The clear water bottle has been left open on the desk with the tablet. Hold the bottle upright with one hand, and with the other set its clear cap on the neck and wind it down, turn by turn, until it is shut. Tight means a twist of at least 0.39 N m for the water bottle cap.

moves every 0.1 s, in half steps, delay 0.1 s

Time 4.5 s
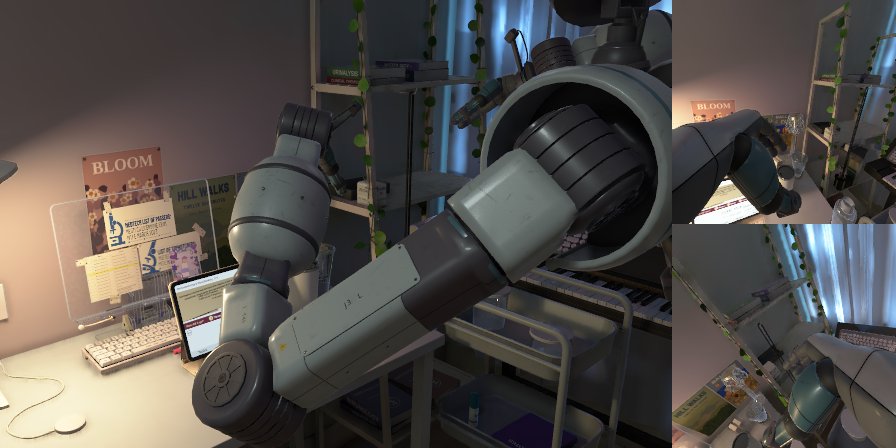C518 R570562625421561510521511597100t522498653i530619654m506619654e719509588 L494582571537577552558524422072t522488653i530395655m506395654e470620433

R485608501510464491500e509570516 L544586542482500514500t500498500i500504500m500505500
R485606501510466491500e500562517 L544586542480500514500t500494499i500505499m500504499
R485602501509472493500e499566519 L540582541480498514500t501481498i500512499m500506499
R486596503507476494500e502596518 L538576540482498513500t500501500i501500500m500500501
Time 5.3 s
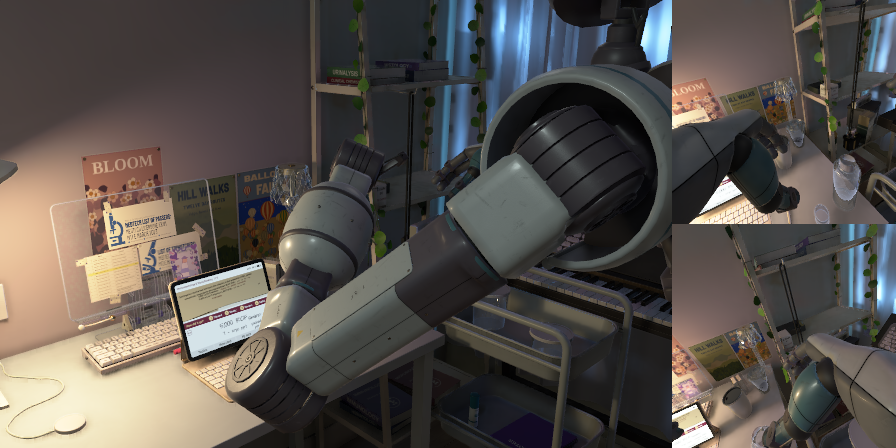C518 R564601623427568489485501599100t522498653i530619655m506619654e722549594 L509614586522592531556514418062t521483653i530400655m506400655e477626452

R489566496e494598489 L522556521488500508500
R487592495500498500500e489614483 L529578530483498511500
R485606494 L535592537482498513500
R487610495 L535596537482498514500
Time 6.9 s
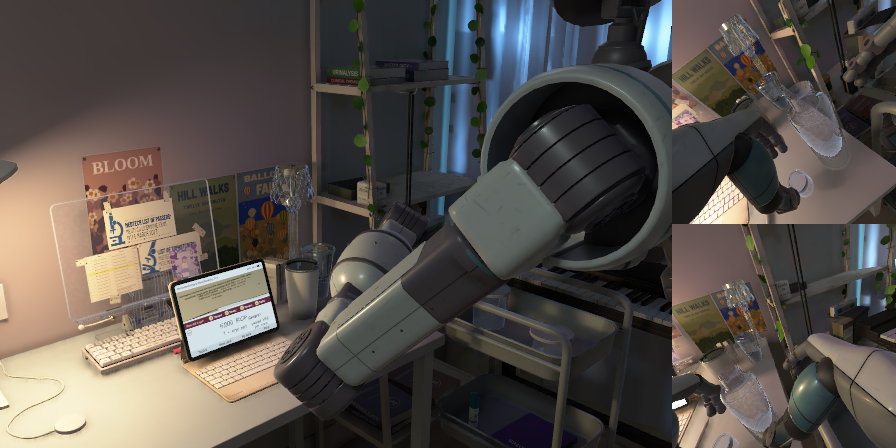C518 R556652619428569488483500599100t522498653i530619655m506619654e712617572 L521662598500600500556500417063t521484653i530400655m506399655e492633471

L500526496t500495500i500503500m500502500
L500546496t501487499i500508499m500504499
R500500500 L501556498t500500499i500501500m500501500
L501556498t500502500m500502500
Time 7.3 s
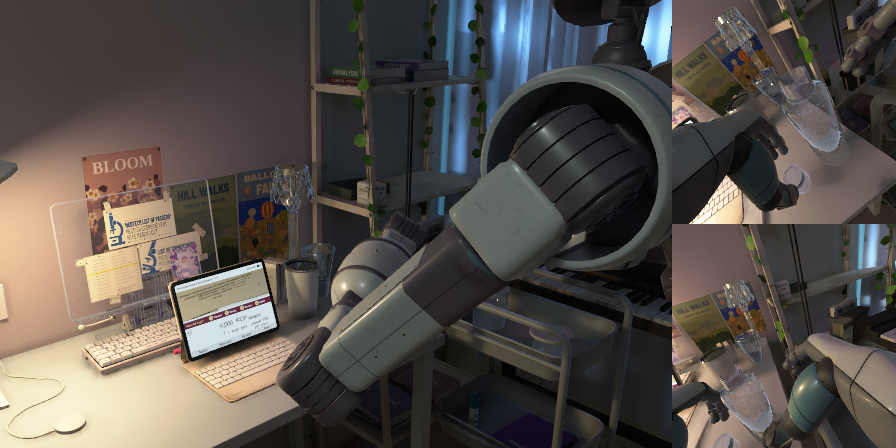C518 R556652619428569488483500599100t522498653i530619655m506619654e712617572 L520668598500600500556500417050t522475653i530406654m506403654e493635470

L501546498t499502500i500501500e505508491
L500534500t500497501i500505500m500505500
L498522499m500505500
L500512500500502500500t500496500i500505500m500505500
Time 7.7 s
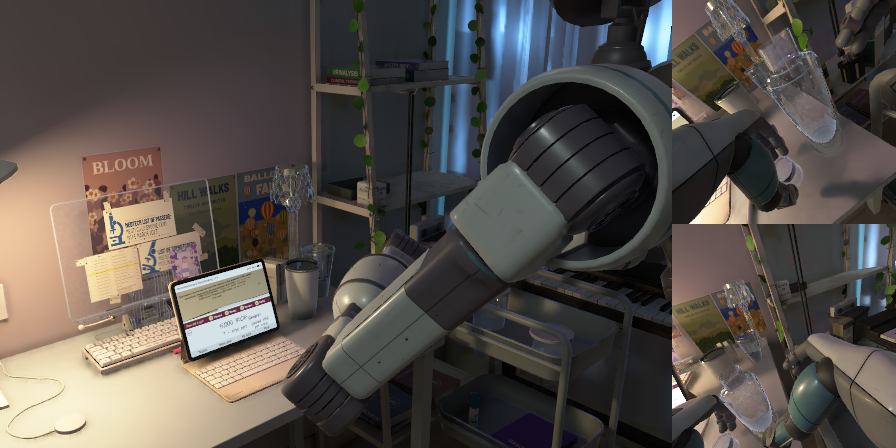C518 R556652619428569488483500599100t522498653i530619655m506619654e712617572 L521677598500600500556500417049t521477653i530408655m506406655e494637467

Lt500496500i500505500m500505500
Lt500496500i500505500m500505500
Lt500496500i500505500m500505500
Lt500501500i500501500m500505500
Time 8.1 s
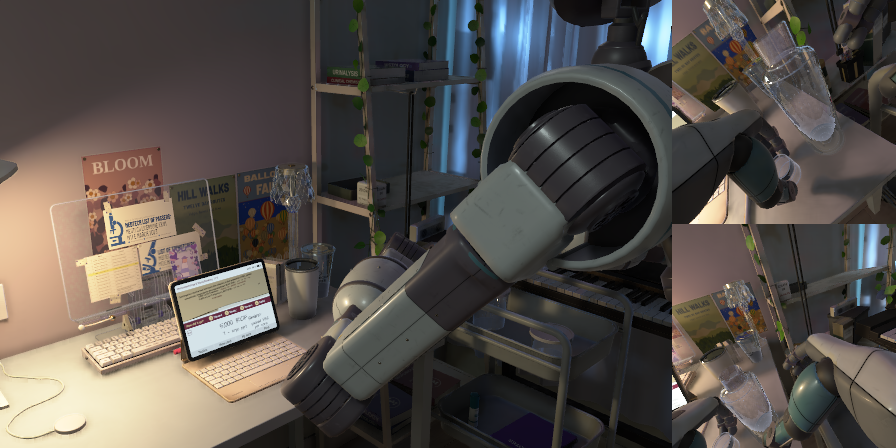C518 R556652619428569488483500599100t522498653i530619655m506619654e712617572 L521678598500600500555500417039t522473653i530413655m506413655e494637467

Lt500501500m500505500
Lm500505500
Lm500505500
Lt501489498i500506499m500502499
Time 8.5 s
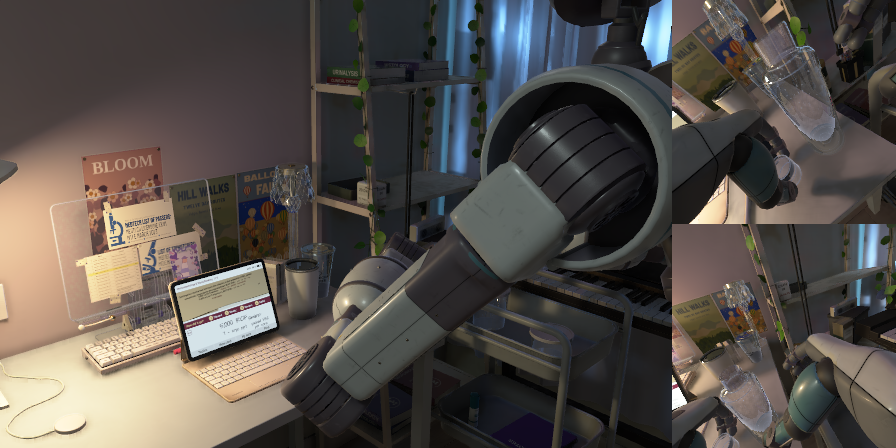C518 R556652619428569488483500599100t522498653i530619655m506619654e712617572 L521678598500600500555500417038t521474654i530414655m506418655e494637467

Lt501482496i500511497m500503498
Lt501482496m500503498
Lt501481496i499512497m500506498
Rt500503500i500499500m500498500 L500498500t502481496m500506498
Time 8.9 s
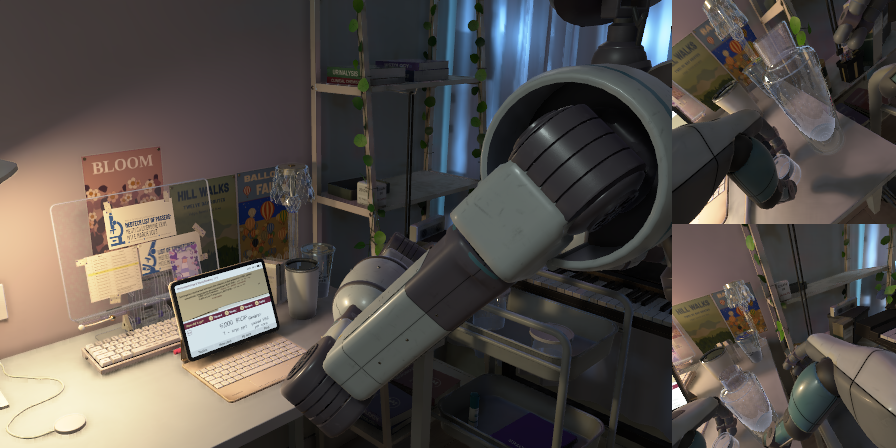C518 R556652619428569488483500599100t522498653i530619655m506619654e712617572 L521678597500600500555500417034t521471653i530416654m506417654e494637467

R496502499t500506500i500495500m500495500 L500488500
R493504497i500492500m500495500e494514493 L500476500
R489506496t500506500i500495500m500495500e487524489 L500460500
R487508495i500495500m500495500e484530485 L500448500
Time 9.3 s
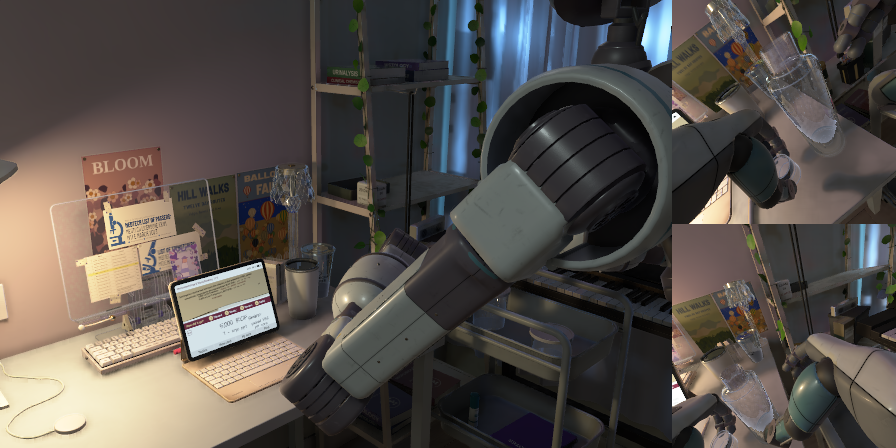C518 R555653618428569488483500599090t522503653i530613655m506614654e711618572 L521675597500600500555500417034t521471653i530415654m506418654e494637467

R483510494t500501500i500499500m500499500e479536481 L499440502
R479512492t500507500i500495500m500498500e473542475 L501440503
R473514492t499501500i500499500e467552468 L501440503
R471518491499500502500t500505500i500497500m500498500e461560462 L502442501
